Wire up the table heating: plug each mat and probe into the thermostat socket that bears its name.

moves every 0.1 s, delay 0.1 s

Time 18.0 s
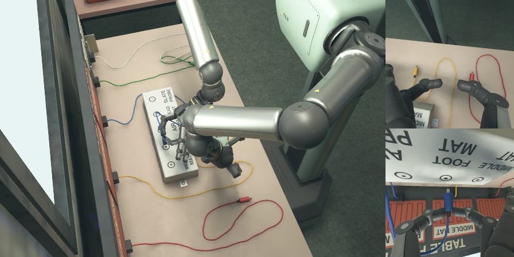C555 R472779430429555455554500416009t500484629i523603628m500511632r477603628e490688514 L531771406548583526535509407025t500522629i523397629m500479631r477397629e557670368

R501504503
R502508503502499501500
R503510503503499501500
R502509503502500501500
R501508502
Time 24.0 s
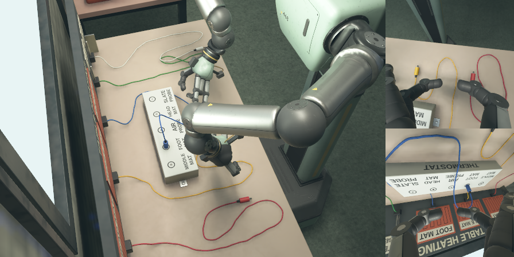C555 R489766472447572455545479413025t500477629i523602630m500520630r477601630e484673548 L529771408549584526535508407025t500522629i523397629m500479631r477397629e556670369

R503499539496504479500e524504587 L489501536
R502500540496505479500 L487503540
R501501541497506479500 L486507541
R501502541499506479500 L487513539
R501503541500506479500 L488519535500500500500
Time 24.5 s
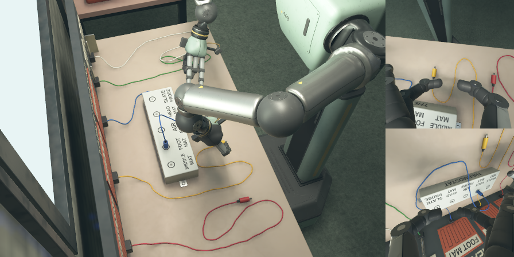C555 R490767493473585454525460412025t500477629i523602630m500520630r477601630e497675592 L523774428549584525535508407025t500522629i523397629m500479631r477397629e546673377

R502504541500506479500 L490526531
R502506540501507479500 L493529524
R502507539503507479500 L495528516
R502508537504507480500 L497520508
R502509536504507480500e509509508 L500511503
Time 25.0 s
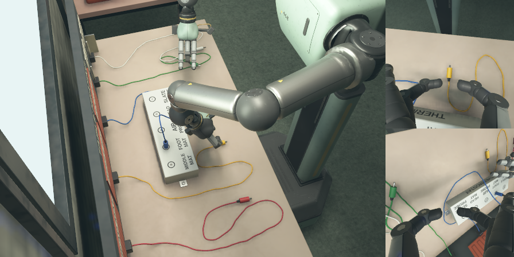C555 R491770515502591458497458409025t500477629i523602630m500520630r477601630e513680611 L518787442549583525535508406025t500522629i523397629m500479631r477397629e537684388

R502511535505507480500 L501504500
R502512533506507480500
R501514530508507481500
R501517528508507481500
R501519526508506482500
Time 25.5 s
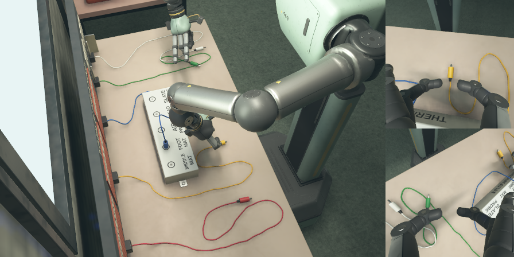C555 R491777534530589465472473408025t500477629i523602630m500520630r477601630e514683613 L518789442549584525535508407025t500522629i523397629m500479631r477397629e536686389

R501520523508505484500e481509482
R501520519506504489500
R502519515504502494500
R502514510
R502507505
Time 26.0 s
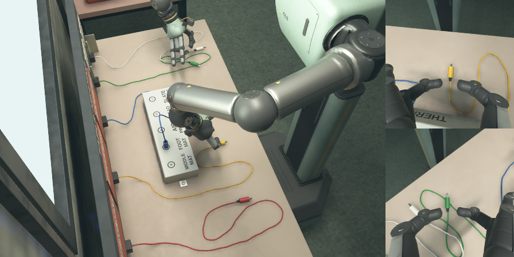C555 R492788545547584471461491408025t500477629i523602630m500520630r477601630e508686607 L517789442549584525535508407025t500522629i523397629m500479631r477397629e536686389

R502502502500500500500
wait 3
R501499499
hold
R501499497 L502499499
hold
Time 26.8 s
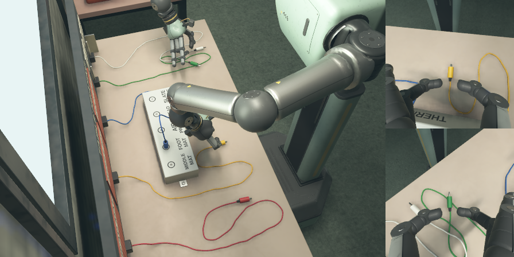C555 R492790546547584471461491408025t500477629i523602630m500520630r477601630e507687606 L517789442549584525535508407025t500522629i523397629m500479631r477397629e536686389

hold
hold
L502503500
L502508500e497503505
L504520501e496511507
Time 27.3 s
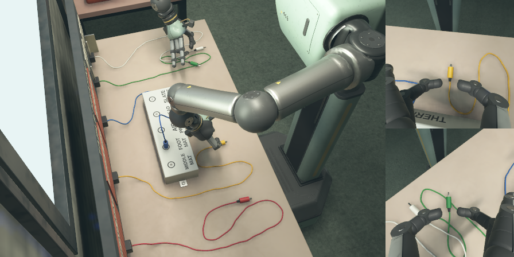C555 R492790545547584471461491408025t500477629i523602630m500520630r477601630e507687606 L518790442549584525535508407025t500522629i523397629m500479631r477397629e536686389

L505530502e496518509
L505535502500501500500
L504532502
L503524501
L502516500
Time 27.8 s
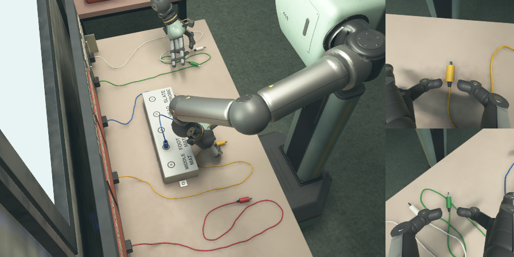C555 R492790545547584471461491408025t500477629i523602630m500520630r477601630e507687606 L519805443549583525534508406025t500522629i523397629m500479631r477397629e534695393

L501509500
L501507500500500501500r500502502
Lt500501502
Lt500501503r500503503
Lt500502504r500504504
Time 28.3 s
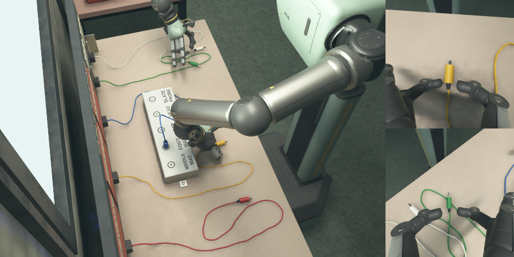C555 R492789545547584471461490408025t500477629i523602630m500520630r477601630e507687606 L520808443548584525534509406024t500521626i523397629m500479631r477395627e534698394

hold
Lt500502505r500505505
L500504501t500503505
L500503502t500503505r500505505
L500505502t500503505
L501508502t500502504
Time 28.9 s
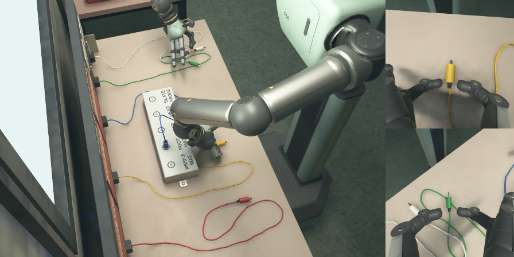C555 R492790545547584471461490408025t500477629i523602630m500520630r477601630e507687606 L519807444548584525534509406025t500523629i523397629m500479631r477397629e534697394

Lr500504503
hold
hold
L501506501503500500500t500501504
L501505500505500501500
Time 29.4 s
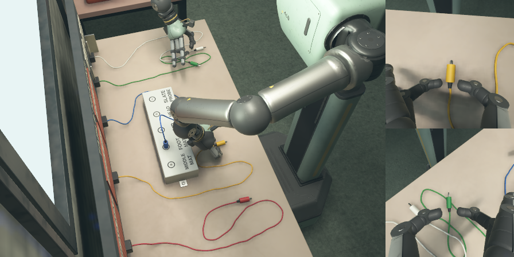C555 R492789545547584471461490408025t500477629i523602630m500520630r477601630e507687606 L519807444548584525534509406026t500523629i523397629m500479631r477397629e534697394

L502506500505500501500
L502507500
L501507500t500501504r500501501
L501507501502501501500
L501507501r500499500
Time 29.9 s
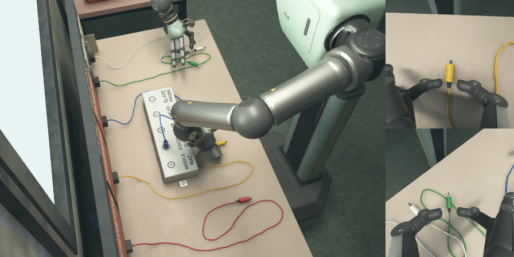C555 R492789545547584471461490408025t500477629i523602630m500520630r477601630e507687606 L519807443547583529534512407025t500522629i523397629m500479631r477400631e535698392

Lt500502504
L501506501502500500500r500499499
L501499502500500499500r500499499
L500492502498500499500t500503504
L501495501r500498499
L502502500t500500498
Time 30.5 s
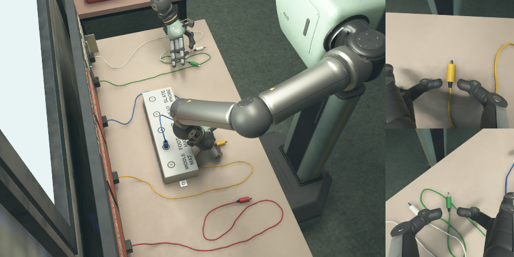C555 R491790545547584471461491408025t500477629i523602630m500520630r477601630e507687606 L519806444548583527534510407026t500523632i523397629m500479631r477399630e534697393

L503508499500501500500t500499497
L502509499
Lt500499498r500499499
L500506500
hold
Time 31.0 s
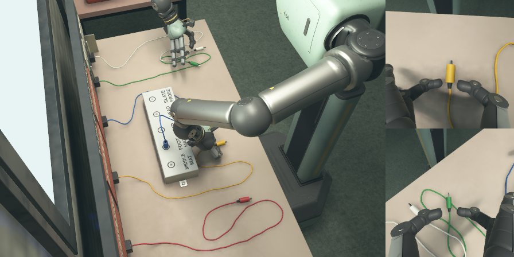C555 R492789545547584471461490408025t500477629i523602630m500520630r477601630e507687606 L519808444548584526534510406025t500522628i523397629m500479631r477397629e534698393

Lt500501502
Lt500501502m500502500r500501500
Lt500497502m500505500
hold
Lm500505500
Lt500498502m500505500
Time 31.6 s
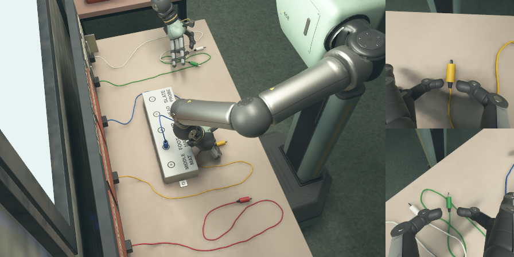C555 R492789545547584471461490408025t500477629i523602630m500520630r477601630e507687606 L519808444548584527533511406020t500520627i523397629m500482631r477397629e534698393

Lt500498502m500505500
Lm500505500
Lt500498502m500505500
Lt500502501m500501499
L502505500t500496499i500503503m500510495r500501501
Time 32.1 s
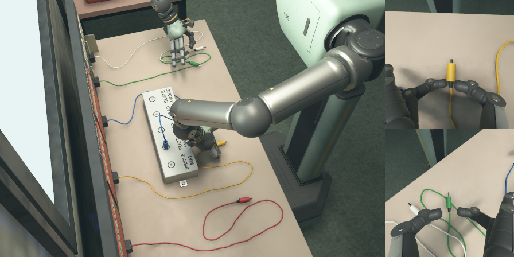C555 R492789545547584471461490408025t500477629i523602630m500520630r477601630e507687606 L519808444548584527533511406011t500517627i523397629m500489631r477398629e534698393

Lt500490495i500506505m500518488r500504504
Lt500486493m500523484r500507506
Li500506505r500509508
Lt500486493i500506505r500508507
Li500507505
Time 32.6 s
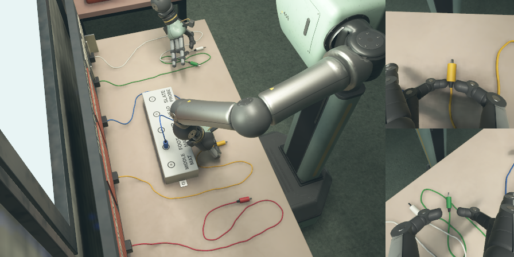C555 R492789545547584471461490408025t500477629i523602630m500520630r477601630e507687606 L519808444548584527533511406010t500517627i523403634m500489631r477398630e534698393

L502502499t500485493i500507505m500524483r500509507
L502499499i500507504
L503491499t500485492i500507504
L503484499t500484491m500525482r500506505
L502484499i500506503r500506505
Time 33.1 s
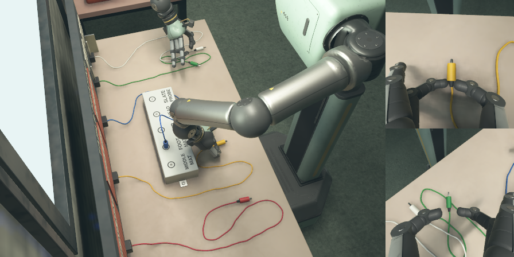C555 R491790545547584471461491408025t500477629i523602630m500520630r477601630e507687606 L519806444548584527533511406009t500517629i523413641m500490631r477403634e535697392

L502489500t500487492i500506503m500520486r500507504
L502495500t500490495i500506503m500515491r500507505
L501498500t500492495i500505502m500513492r500506504
Lr500506504
Lr500502501
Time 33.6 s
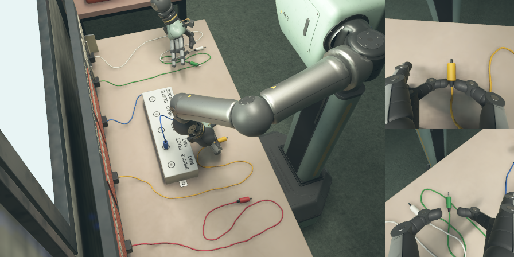C555 R492789545547584471461490408025t500477629i523602630m500520630r477601630e507687606 L519802444548584526533510406009t500517630i523421645m500490632r477412640e535694391

L501499499
L501497499500500501500
L500492498499500504500r500501500
L498481497498501509500e507480487
L496470495497502515500i500499500r500503502
